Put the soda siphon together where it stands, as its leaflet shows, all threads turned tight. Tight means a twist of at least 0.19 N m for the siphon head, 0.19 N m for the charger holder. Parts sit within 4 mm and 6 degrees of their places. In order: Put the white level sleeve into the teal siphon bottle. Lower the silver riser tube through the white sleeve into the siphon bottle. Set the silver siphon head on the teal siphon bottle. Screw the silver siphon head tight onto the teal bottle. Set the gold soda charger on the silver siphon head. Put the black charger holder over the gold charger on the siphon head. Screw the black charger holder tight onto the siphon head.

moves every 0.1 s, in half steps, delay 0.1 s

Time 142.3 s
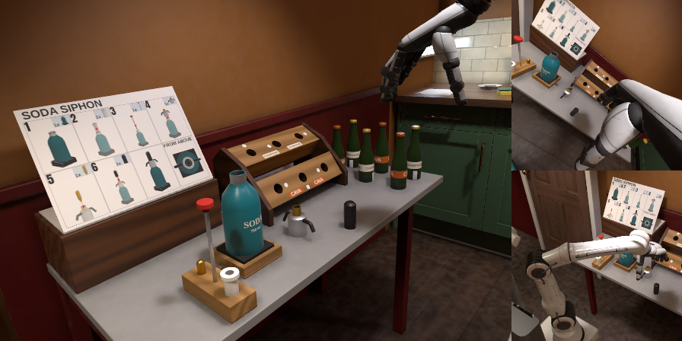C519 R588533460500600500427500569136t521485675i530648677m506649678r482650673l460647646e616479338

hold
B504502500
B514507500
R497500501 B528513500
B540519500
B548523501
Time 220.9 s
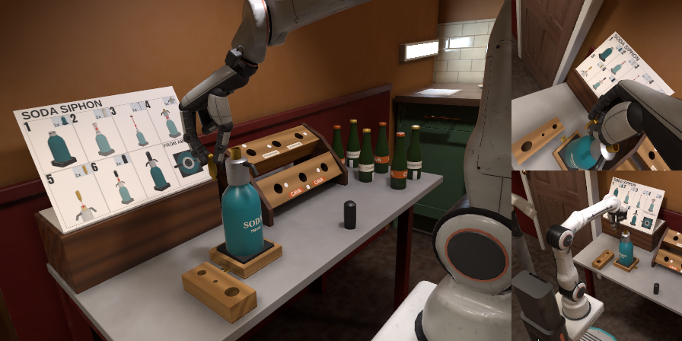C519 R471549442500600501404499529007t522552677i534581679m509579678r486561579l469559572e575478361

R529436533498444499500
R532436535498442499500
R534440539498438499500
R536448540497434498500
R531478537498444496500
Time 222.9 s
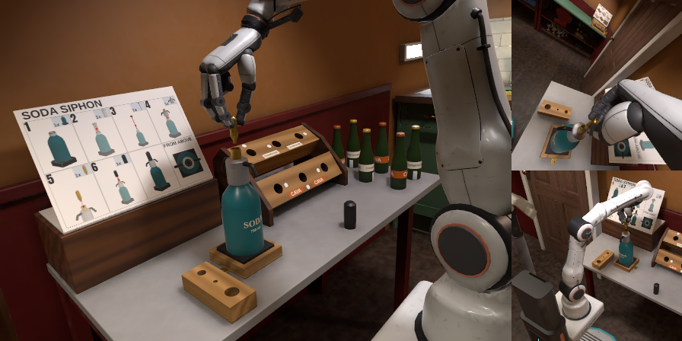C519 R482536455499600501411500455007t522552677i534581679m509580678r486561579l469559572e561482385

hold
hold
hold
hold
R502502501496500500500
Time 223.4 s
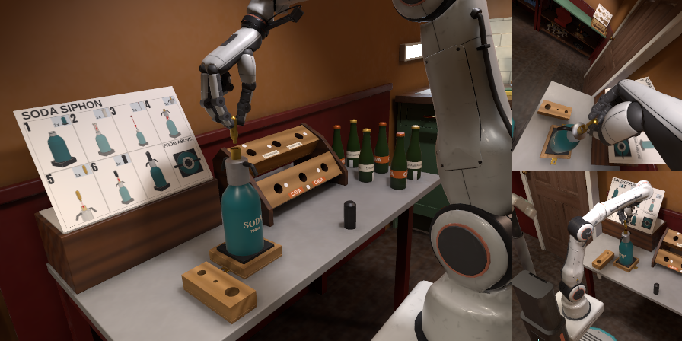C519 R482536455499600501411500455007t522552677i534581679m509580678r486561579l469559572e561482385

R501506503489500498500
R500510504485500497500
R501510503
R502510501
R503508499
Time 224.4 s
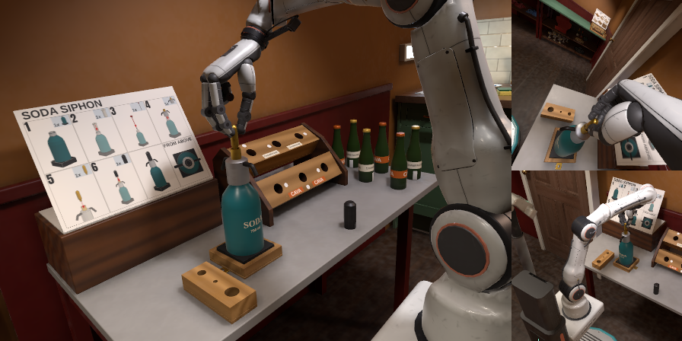C519 R482541455501600493411498455007t522552677i534581679m509580678r486561579l469559572e559484390

R500510500
R501510498
R502508497
R504508498
R503510499
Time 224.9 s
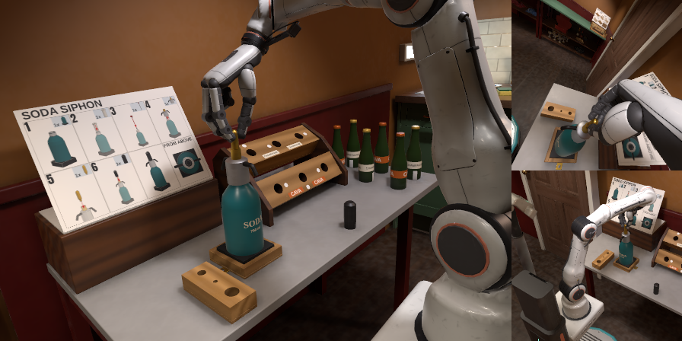C519 R482544455501600493411497455007t522552677i534581679m509580678r486561579l469559572e559484389

R501508498
R501498498i498491497m500496499
hold
hold
hold
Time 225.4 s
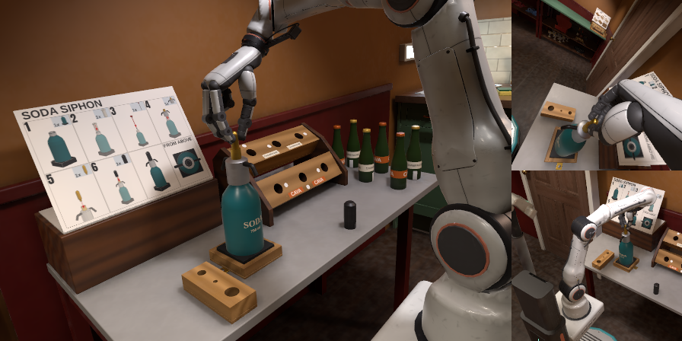C519 R482545455501600493411497455007t522552677i534581679m509580678r486561579l469559572e559484389

hold
hold
R503500499500498500500t501512496i498492497
Rt501505499i499496499m500498500
R501498498500498500500t500499500i500501500m500501500
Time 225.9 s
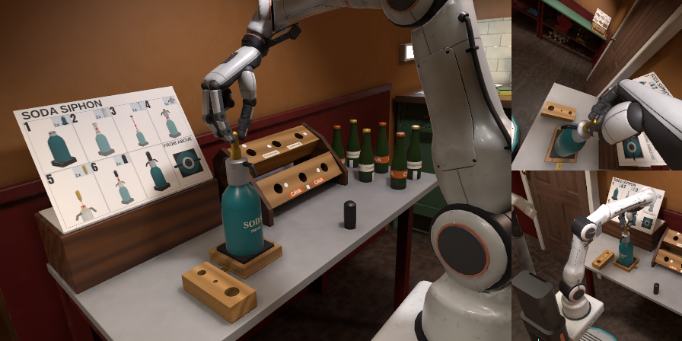C519 R482545456501600493411497454008t522551677i534581679m509580678r486561579l469559572e559484390

R501496498500496500500t500499500
R501486498500498500500t500499500i500502500m500502500
R503470499t500501500i500499500m500500499
R503444499t500499500i500501500m500502500
R504428500500502500500t500493500i500508500m500508500r500499502l500499502
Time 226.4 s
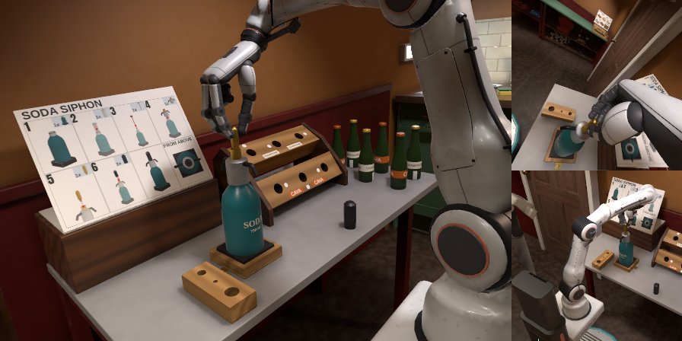C519 R482539456501600493412497453012t521549677i534583679m509582678r486561579l469559572e558484390

R522438507500506500500t500486499i500514499m500514500r500499505l501496504
R545462515500508500500t500484499i500516499m500516500r500498505l501497507
R569496526500512500500t500489500m500511500r500498509l501499504
R585524534503516499500t500495500l501500503
R591542535503516499500i500501500r500501505l501500502
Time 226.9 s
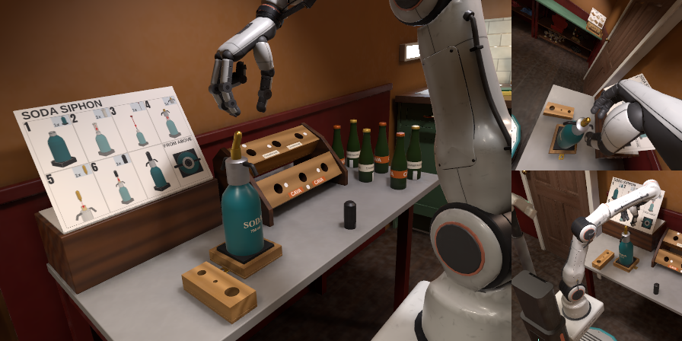C519 R495532461500600494408497462047t521532676i534601678m509600678r486558590l470556579e563482388

R590550534503516499500r500500503l500500502
R587558535502514497500l500500502
R585560534502514497500r500499502l500500502
R584560533504514498500l501500503
R585562531504514498500r500499501
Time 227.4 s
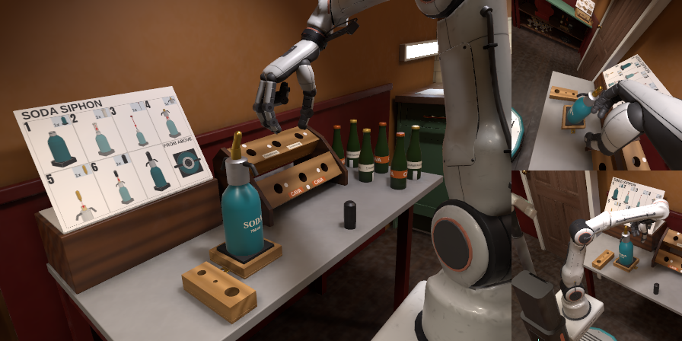C519 R518548471499600496403498475047t521532676i534601678m509600678r486558593l470556583e569481385

R582564532504514498500
R579566532504514498500l500500501
R576568530503512499500
R574572529504512498500
R572576528502512497500
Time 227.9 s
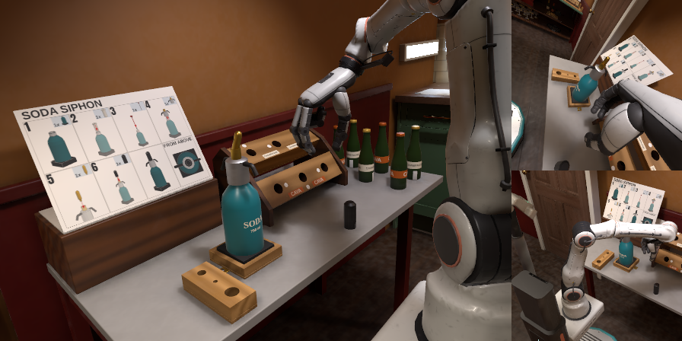C519 R540566480499600498401498488047t521532676i534601678m509600678r486557594l470556584e574482389

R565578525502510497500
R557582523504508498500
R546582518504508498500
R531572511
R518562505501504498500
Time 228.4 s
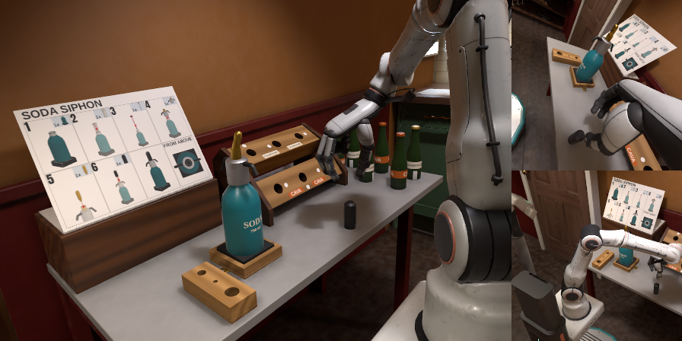C519 R554588486500600499400499496047t521532676i534601678m509600678r486557594l470556585e577485398

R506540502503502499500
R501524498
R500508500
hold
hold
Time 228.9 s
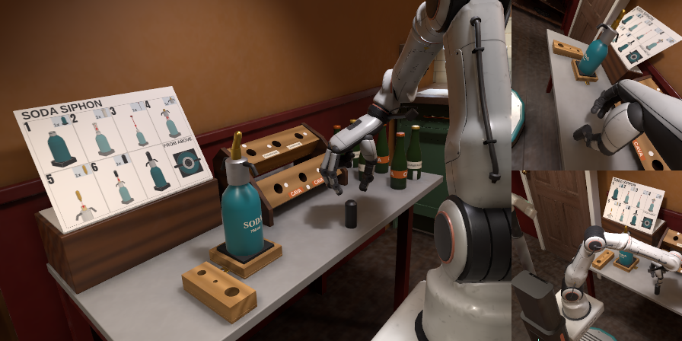C519 R555595486500600500400500497047t521532676i534601678m509600678r486557594l470556585e578486400

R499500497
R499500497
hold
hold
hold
